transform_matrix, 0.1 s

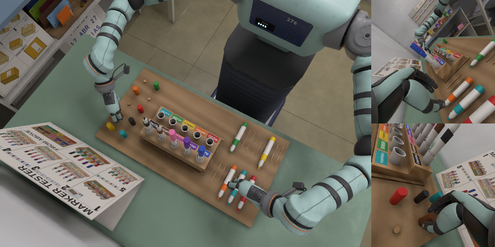R 586 -328 43, 0 0 -100, 74 67 0, 19, tips 13 24 105, 18 56 105, 4 55 106. L 597 157 113, 1 -17 -98, -5 98 -17, 27, tips 12 -19 105, 17 -59 105, 3 -59 105. Base. Camera 747 77 922, -28 -20 -94, -54 84 -2
right matrix: -0.672 0.740 0.004 0.586 0.740 0.672 -0.003 -0.328 -0.005 0.001 -1.000 0.043; gripper: 0.019; thumb: 0.013 0.024 0.105; index: 0.018 0.056 0.105; middle: 0.004 0.055 0.106
left matrix: -0.999 -0.051 0.008 0.597 -0.051 0.984 -0.173 0.157 0.001 -0.173 -0.985 0.113; gripper: 0.027; thumb: 0.012 -0.019 0.105; index: 0.017 -0.059 0.105; middle: 0.003 -0.059 0.105
base: 0.000 0.000 0.000

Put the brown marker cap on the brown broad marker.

right gripper: 0.011; thumb: 0.013 0.028 0.105; index: 0.018 0.052 0.105; middle: 0.004 0.049 0.106
left matrix: -0.999 -0.051 0.008 0.597 -0.051 0.984 -0.172 0.157 0.001 -0.173 -0.985 0.113; gripper: 0.026
